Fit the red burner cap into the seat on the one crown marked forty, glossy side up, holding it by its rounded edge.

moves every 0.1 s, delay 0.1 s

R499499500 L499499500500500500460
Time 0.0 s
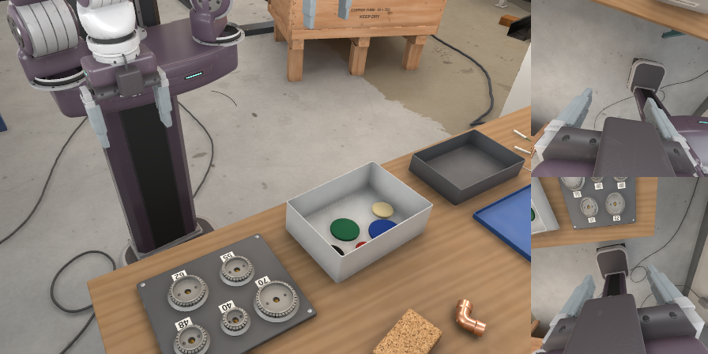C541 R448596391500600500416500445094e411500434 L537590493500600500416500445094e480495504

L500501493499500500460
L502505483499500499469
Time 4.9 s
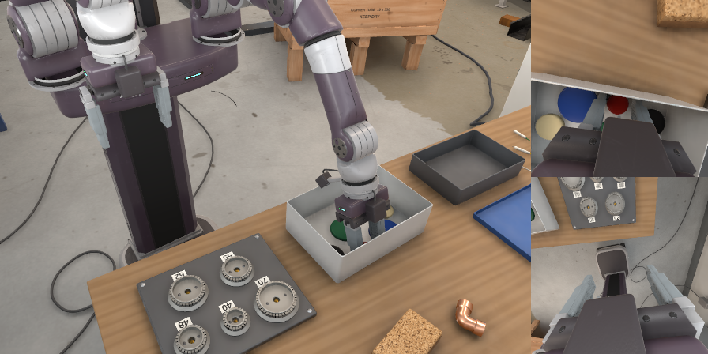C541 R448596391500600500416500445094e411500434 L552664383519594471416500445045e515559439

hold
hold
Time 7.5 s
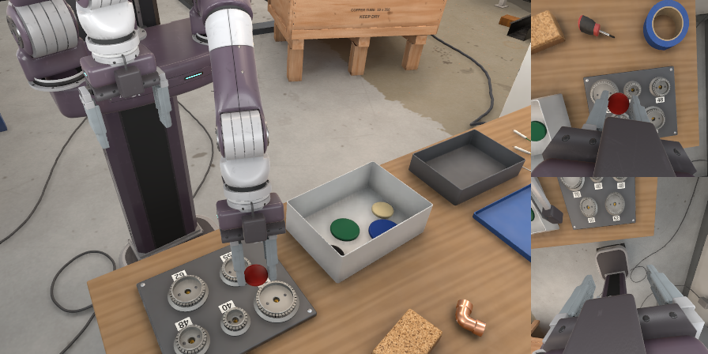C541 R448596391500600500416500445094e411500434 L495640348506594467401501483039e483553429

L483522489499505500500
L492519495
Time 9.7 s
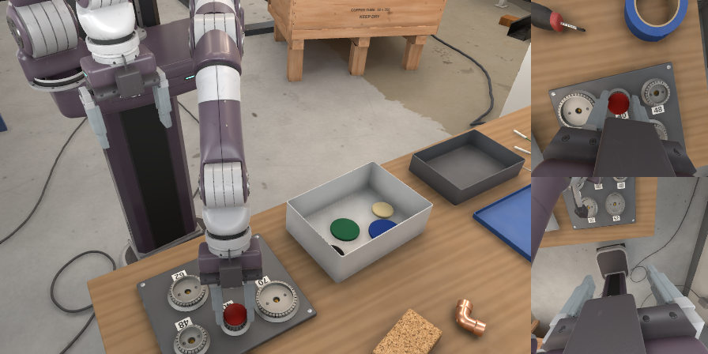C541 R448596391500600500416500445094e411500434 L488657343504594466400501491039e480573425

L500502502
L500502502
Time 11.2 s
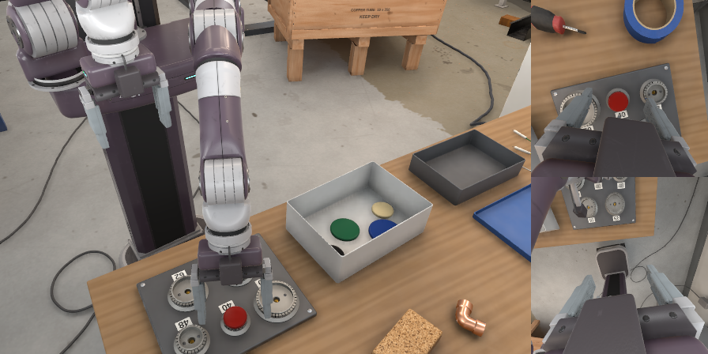C541 R448596391500600500416500445094e411500434 L488654343503594465400500491094e480570425

L499461515
L498461520
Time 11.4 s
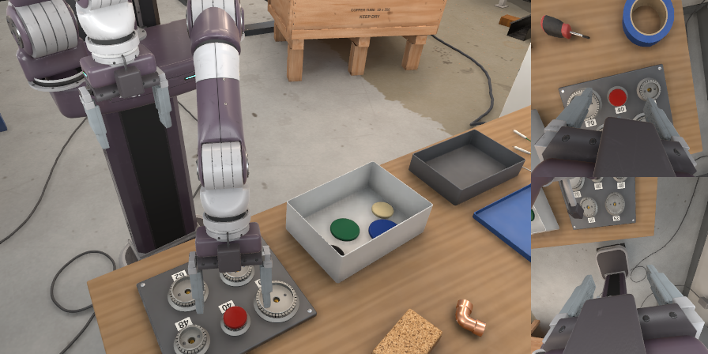C541 R448596391500600500416500445094e411500434 L488646344503594465400500491094e480562426

L498467523
L498472523
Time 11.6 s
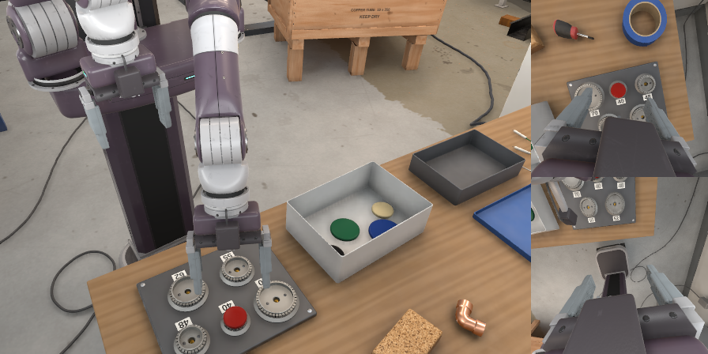C541 R448596391500600500416500445094e411500434 L487638348503594465400500491094e480551429

L498480520
L498485516
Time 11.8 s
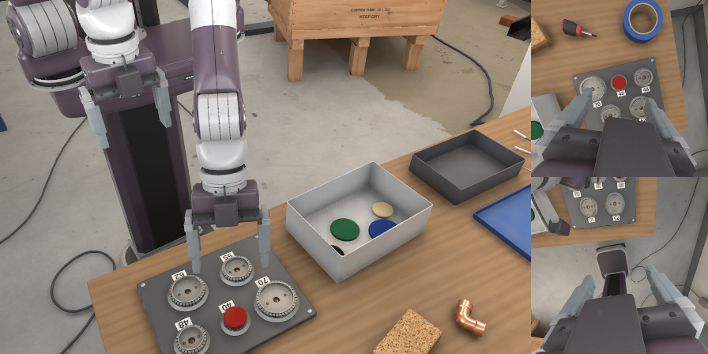C541 R448596391500600500416500445094e411500434 L487632352503593465400500491094e479543432

L499492509
hold
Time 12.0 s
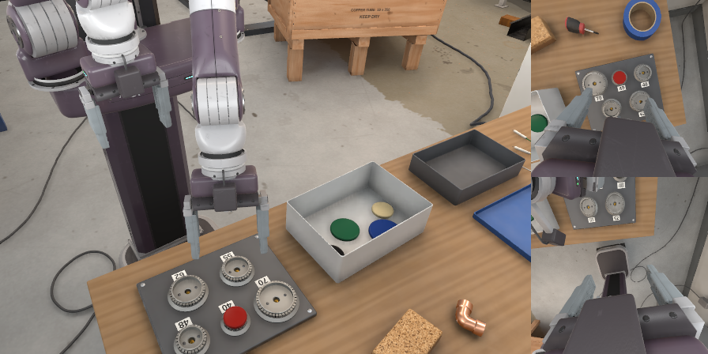C541 R448596391500600500416500445094e411500434 L487629356503594465400500491094e479538435

hold
hold
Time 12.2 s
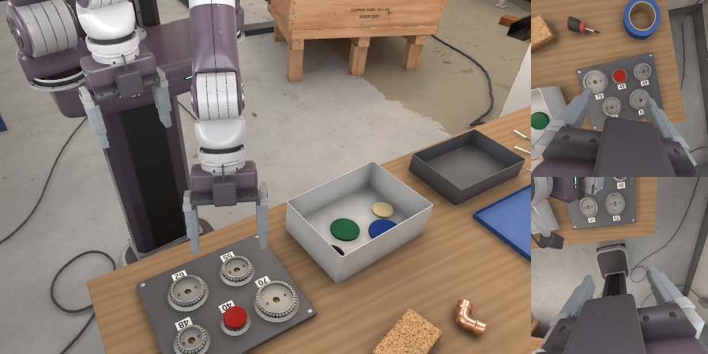C541 R448596391500600500416500445094e411500434 L487628356503594465400500491094e479537435

L500499502
hold
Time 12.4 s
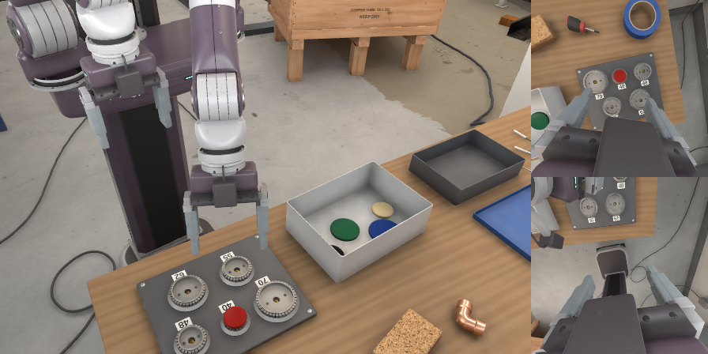C541 R448596391500600500416500445094e411500434 L487628356503594465400500491094e479538435

hold
hold
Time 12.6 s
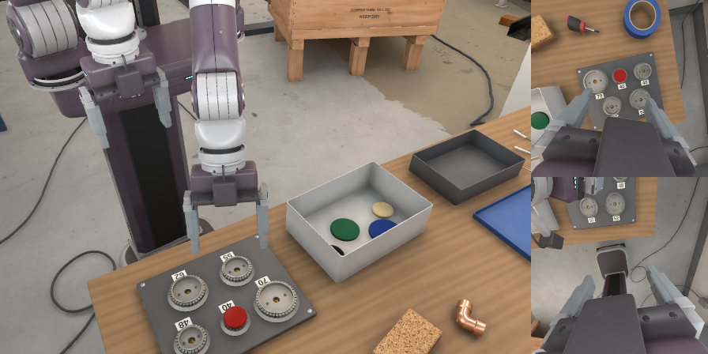C541 R448596391500600500416500445094e411500434 L487628356503594465400500491094e479537435

hold
hold
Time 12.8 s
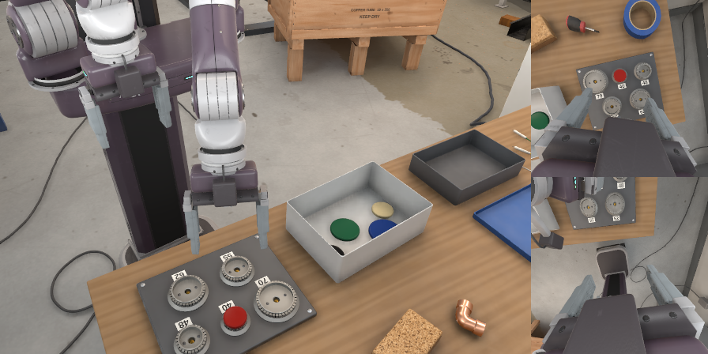C541 R448596391500600500416500445094e411500434 L487628356503594466400500491094e479537435

hold
hold
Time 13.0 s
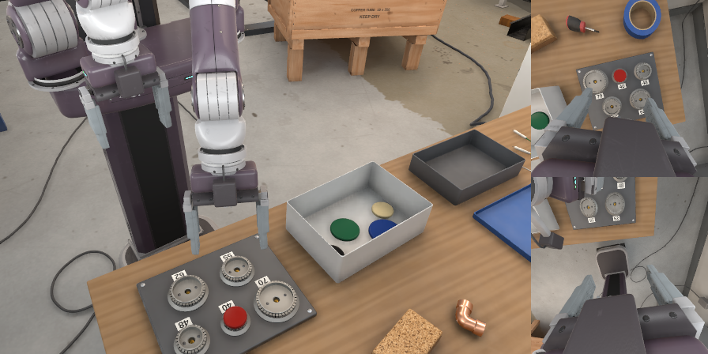C541 R448596391500600500416500445094e411500434 L487628356503594466400500491094e479537435

hold
hold
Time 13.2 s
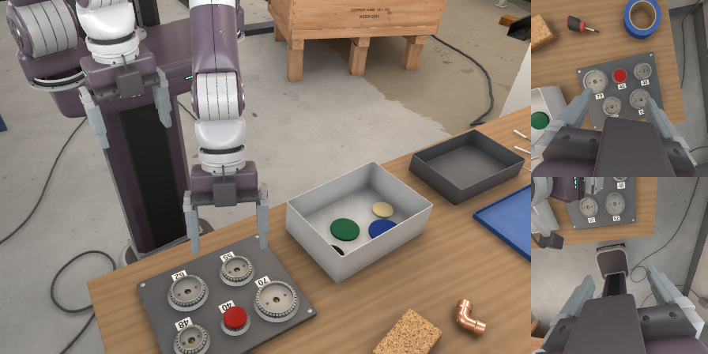C541 R448596391500600500416500445094e411500434 L487628356503594466400500491094e479537435

done
